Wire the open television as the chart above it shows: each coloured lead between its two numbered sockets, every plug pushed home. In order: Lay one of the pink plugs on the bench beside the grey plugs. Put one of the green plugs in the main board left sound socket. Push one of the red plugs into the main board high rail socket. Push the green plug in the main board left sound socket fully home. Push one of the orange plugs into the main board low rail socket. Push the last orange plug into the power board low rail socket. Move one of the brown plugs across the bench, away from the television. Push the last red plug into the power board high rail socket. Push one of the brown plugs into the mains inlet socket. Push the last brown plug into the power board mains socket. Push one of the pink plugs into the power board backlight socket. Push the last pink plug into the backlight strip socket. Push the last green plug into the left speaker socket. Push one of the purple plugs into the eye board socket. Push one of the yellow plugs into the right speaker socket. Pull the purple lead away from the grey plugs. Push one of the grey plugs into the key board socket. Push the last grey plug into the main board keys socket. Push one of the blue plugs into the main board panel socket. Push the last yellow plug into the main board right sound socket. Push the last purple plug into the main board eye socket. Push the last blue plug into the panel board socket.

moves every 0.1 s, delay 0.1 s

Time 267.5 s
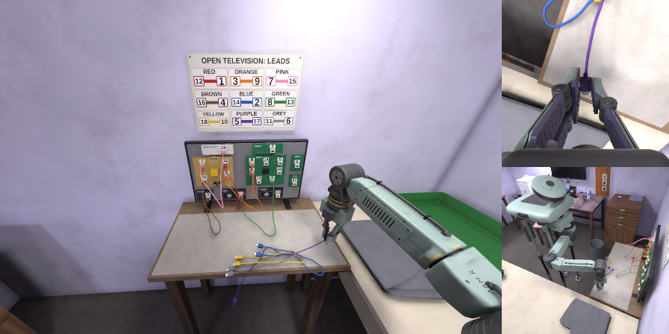C527 R571621356500600500450500587013e586575269 E497527

R510501512500494499500
R504500506
R501500502
R500500500501500500500
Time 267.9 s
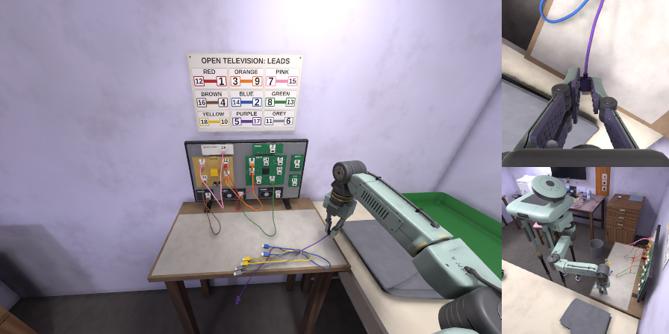C527 R575622362500600499441500581013e584575274 E497527

R500500500
hold
hold
hold
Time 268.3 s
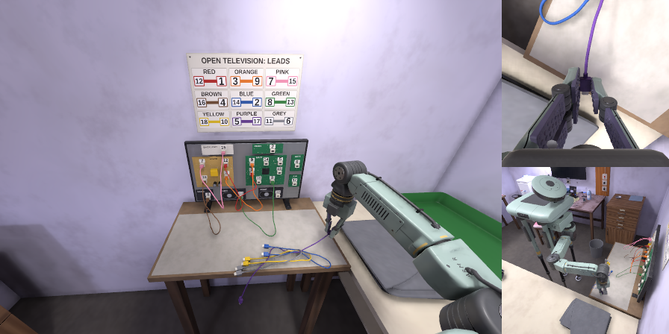C527 R575622362500600500441500581013e584575273 E497527

hold
hold
hold
hold
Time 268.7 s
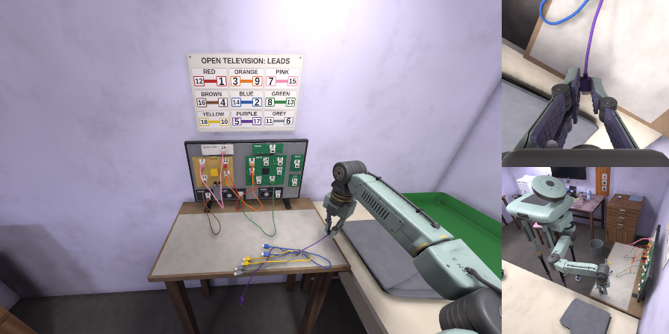C527 R575622362500600500441500581013e584575273 E497527

hold
hold
R500499504500497500500
R499500509499494499500
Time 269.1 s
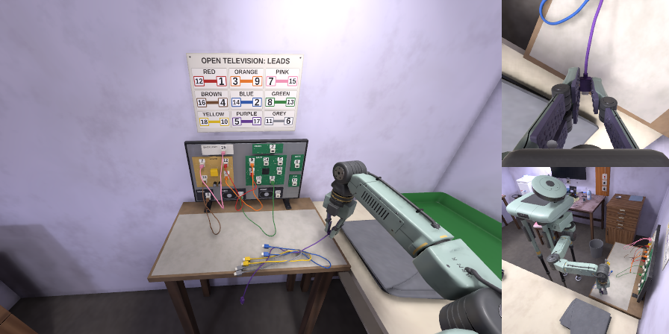C527 R575622362500600500441500581013e584575273 E497527

R498505519499487499500e492497521
R496512529499479498500
R495518538499475498500
R495522540499476497500
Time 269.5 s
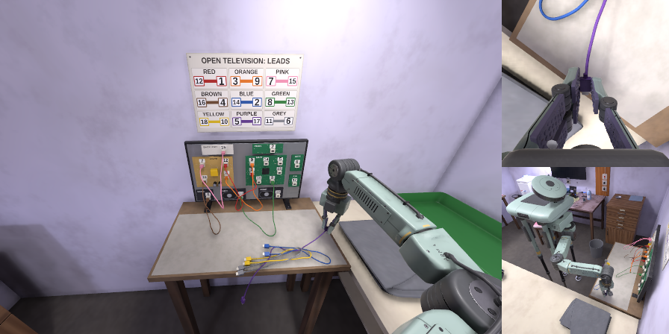C527 R575624370501600499427502569013e581575281 E497527

R499522533500482497500
R502519524501489498500
R503513516501495499500
R503507509e495499508
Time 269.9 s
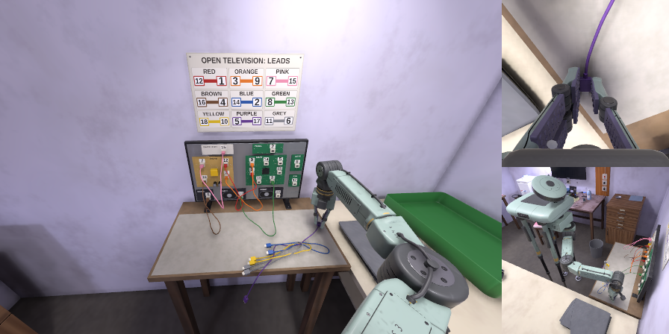C527 R574632384504600498412505547013e574579295 E497527

R502503503
R501501501500500500510
hold
hold
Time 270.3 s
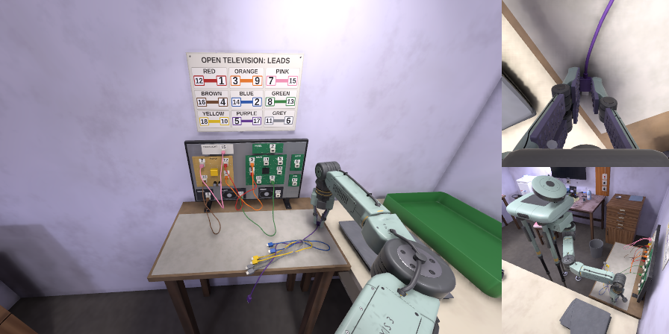C527 R575634386505600498411505546014e573579297 E497527

hold
R500498500
R500490501
R501480502
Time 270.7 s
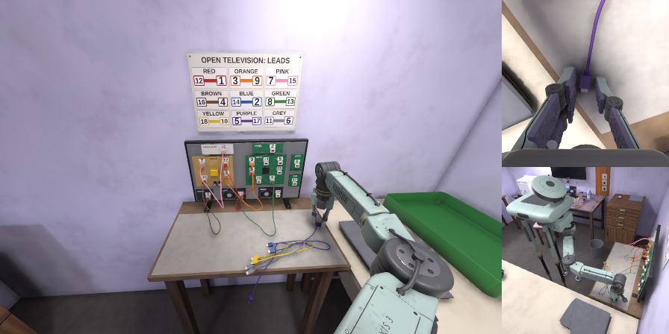C527 R575634386505600498411505546023e573579297 E497527

R501475503
R501477503
R501485502
hold
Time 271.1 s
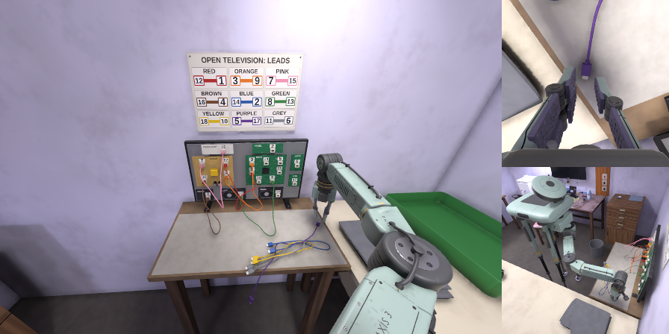C527 R575625387504600498411505546023e571575299 E497527

hold
hold
R500500499499506500500
R499498496498513501500
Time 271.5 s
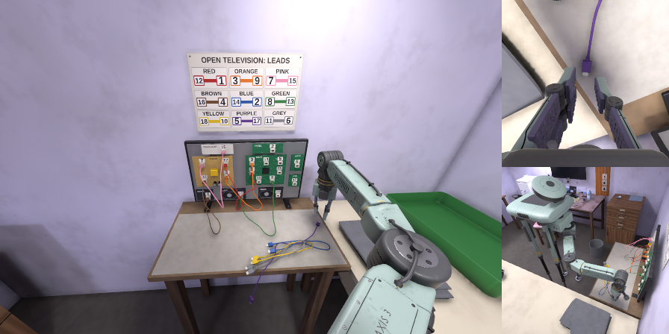C527 R575623387505600498412505546023e571574299 E497527

R497497493496522502500e497495504
R497495490494531503500
R497494488493537505500
R497495488494539506500
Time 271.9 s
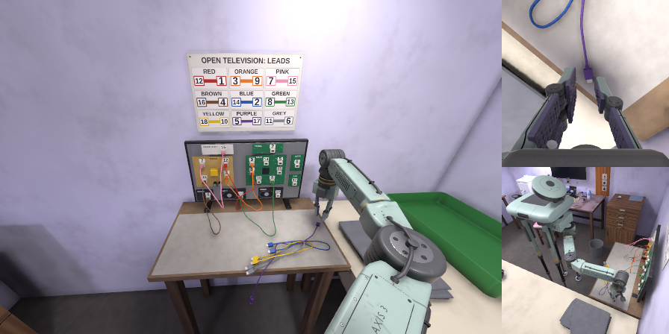C527 R574622384499600491434506575023e570573300 E497527

R498495487494541507500e505502494
R498494487495541508500e509501489
R499495487496540508500e512504484
R499496486497540509500e517508476
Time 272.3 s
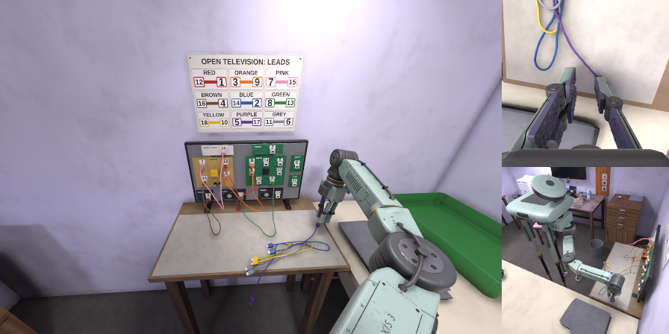C527 R573620379482598489486509599023e572575298 E497527

R499494486499541509500e521509469
R500493486500541509500e522509461
R500495485501541510500e522512455
R500496486503541509500e521513451
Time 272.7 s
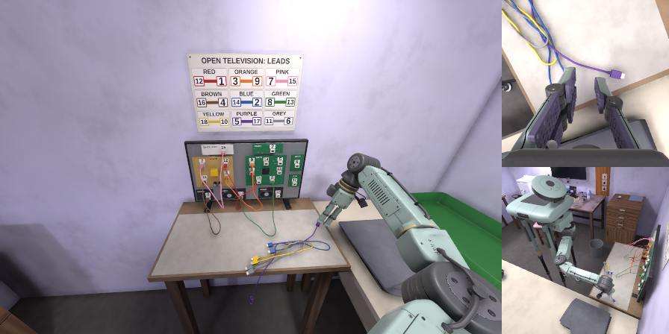C527 R573618373467594504543511590023e580578285 E497527

R501497491504541509500e518512452
R501498498505541508500e513510457
R501502506506540507500
R501507511507540506500e506510469
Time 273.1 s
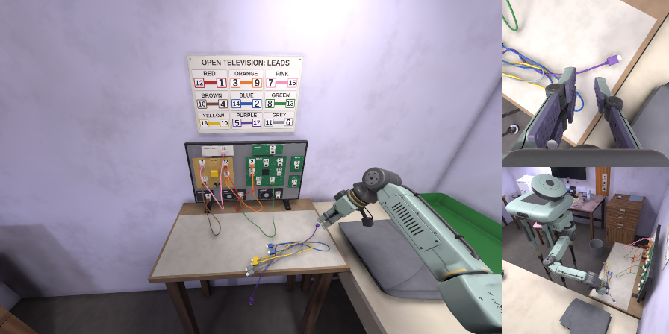C527 R573618370467589531585514551023e587583265 E497527

R501505514508541505500e505503472
R501505512508540504500e503498478
R500504513509541502500
R499506513509540501500
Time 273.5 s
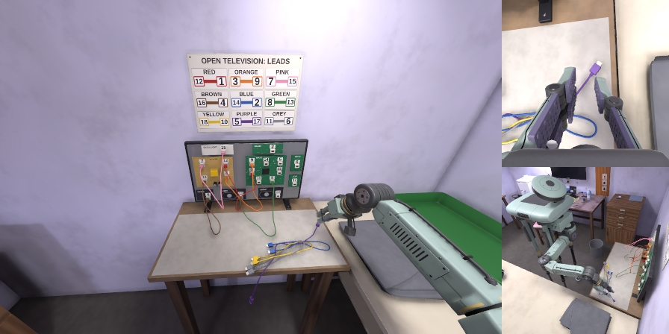C527 R574620375487583555598518496023e589585254 E497527

R499507512508537500500
R498508511507533499500
R499507508505523499500
R500506505503513499500e499499509
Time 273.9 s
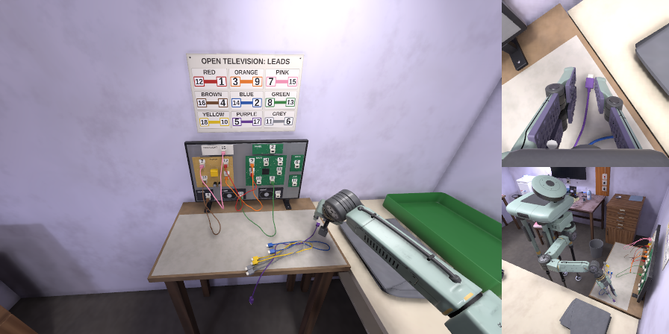C527 R573623380518576563585520451023e589582255 E497527

hold
R500501501
R499501500500501500500
hold
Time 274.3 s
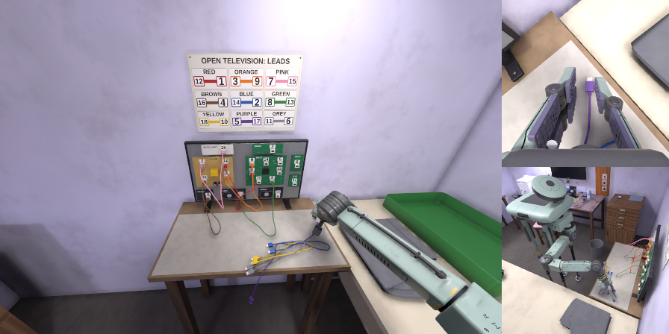C527 R573624381523575562581521445023e589582257 E497527

R500500500500500500500
hold
hold
R500507501
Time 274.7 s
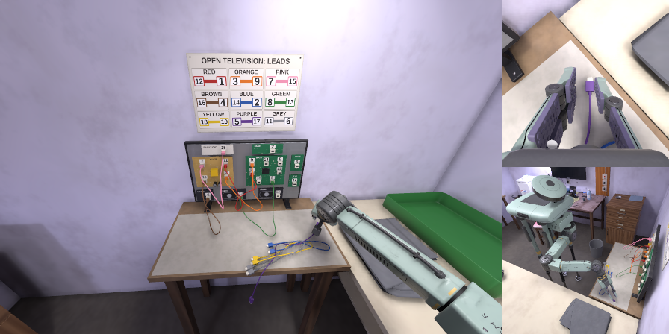C527 R573624381523575562581521445023e589582257 E497527

R501514502499499500500
R501519504
R502520504
R501517502e500508500
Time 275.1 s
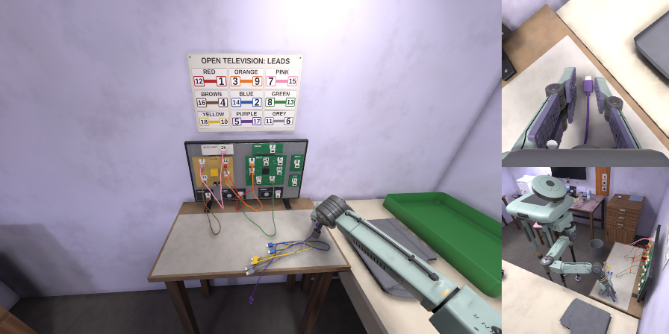C527 R573630382523575562581520445023e589585258 E497527

R501510501e500503500
R501505500
hold
hold
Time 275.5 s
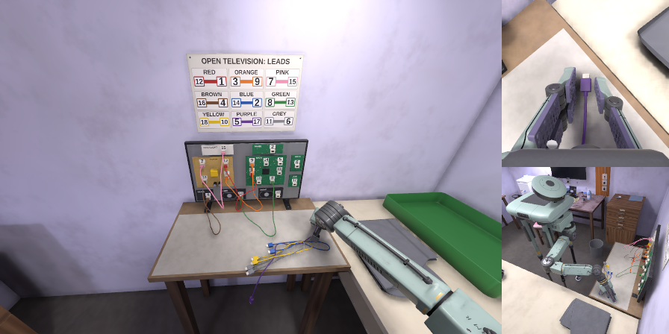C527 R574634382523575562581520445023e588587259 E497527

R500500500500500500476
hold
hold
hold
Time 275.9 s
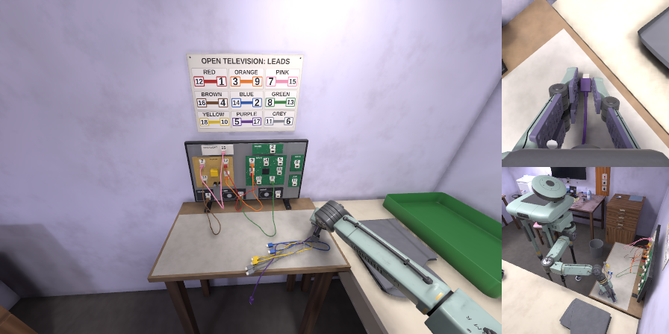C527 R574634383523575562581521445014e588587259 E497527

hold
hold
R500499500
R500492500
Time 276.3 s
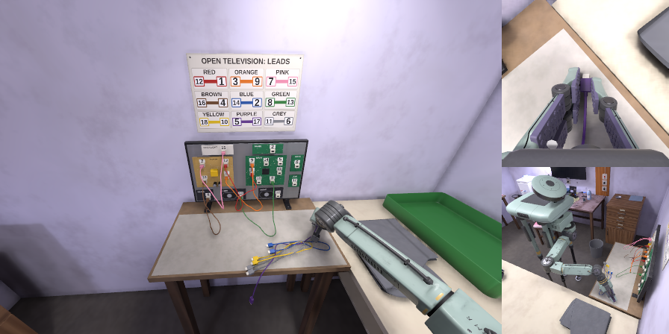C527 R574634382523575562581521445013e588587259 E497527

R499485499
R499481498
R499482498
R499488499e500490499
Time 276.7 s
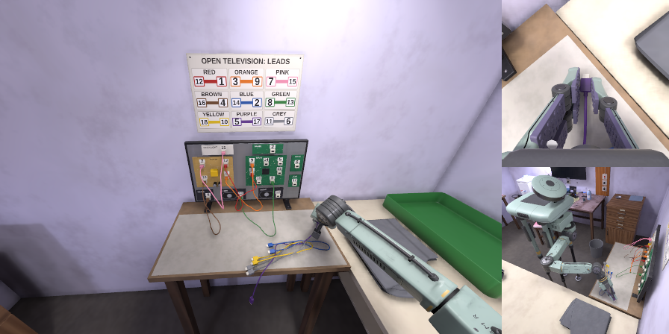C527 R574628382523575562581520445013e589585258 E497527

hold
hold
hold
R500493501500498500500
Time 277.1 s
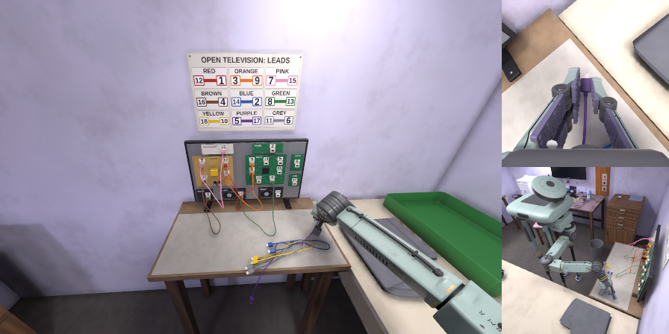C527 R573625382523575562581520445013e589582258 E497527

R502485502501495500500
R507473507501491500500
R511466512501487499500e500489498
R509464517502484499500e499489503
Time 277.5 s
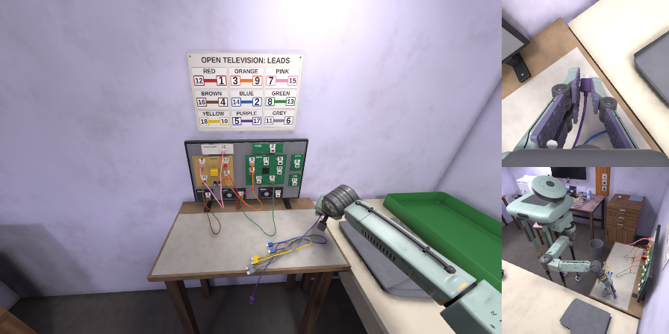C527 R575617384517575564586521454013e589580257 E497527

R503468519503483499500e498493509
R486474517503482499500e498499511
R471479513503481499500e498501512
R461486507503481499500e499503507
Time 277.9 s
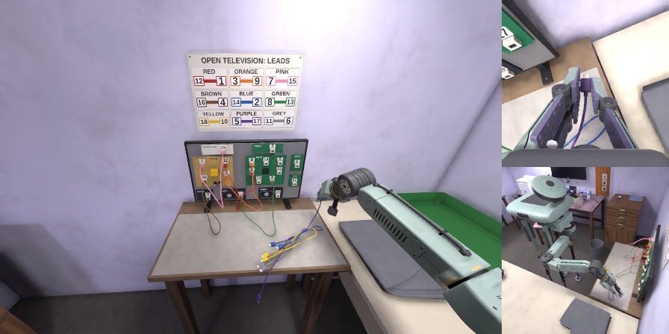C527 R573604391500572569595521478013e588577260 E497527

R460492502503482500500
R464496504503484500500
R473498511502487500500
R483500521501492501500
